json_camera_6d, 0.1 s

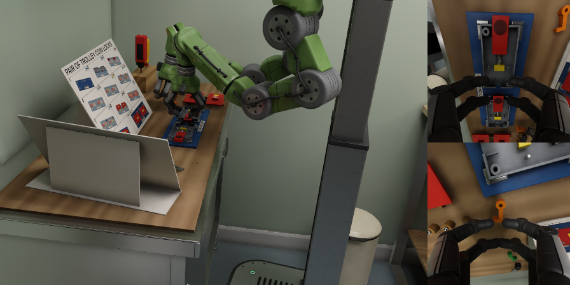R -187 -161 1738, -24 86 45, -33 36 -87, 11, tips 18 -14 131, 18 13 131, -18 6 130, -18 -6 130. L -96 -91 1528, -5 86 51, -99 -11 8, 28, tips 18 22 131, 18 -22 131, -18 -22 130, -18 22 130. Base. Camera 621, 6 -91 -41
{"right": {"position": [-0.187, -0.161, 1.738], "rotation": [0.914, 0.356, -0.195, -0.326, 0.360, -0.874], "gripper": 0.011, "thumb": [0.018, -0.014, 0.131], "index": [0.018, 0.013, 0.131], "middle": [-0.018, 0.006, 0.130], "ring": [-0.018, -0.006, 0.130]}, "left": {"position": [-0.096, -0.091, 1.528], "rotation": [-0.124, 0.498, -0.858, -0.991, -0.110, 0.080], "gripper": 0.028, "thumb": [0.018, 0.022, 0.131], "index": [0.018, -0.022, 0.131], "middle": [-0.018, -0.022, 0.130], "ring": [-0.018, 0.022, 0.130]}, "base": [0.000, 0.000, 0.000]}

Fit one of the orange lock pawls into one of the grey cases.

{"right": {"position": [-0.168, -0.165, 1.734], "rotation": [0.776, 0.435, -0.456, -0.600, 0.290, -0.745], "gripper": 0.000, "thumb": [0.018, -0.009, 0.128], "index": [0.018, 0.004, 0.126], "middle": [-0.018, -0.003, 0.126], "ring": [-0.018, 0.003, 0.126]}, "left": {"position": [-0.095, -0.091, 1.528], "rotation": [-0.124, 0.498, -0.858, -0.991, -0.110, 0.079], "gripper": 0.029, "thumb": [0.018, 0.023, 0.131], "index": [0.018, -0.022, 0.131], "middle": [-0.018, -0.021, 0.130], "ring": [-0.018, 0.021, 0.131]}, "base": [0.000, 0.000, 0.000]}
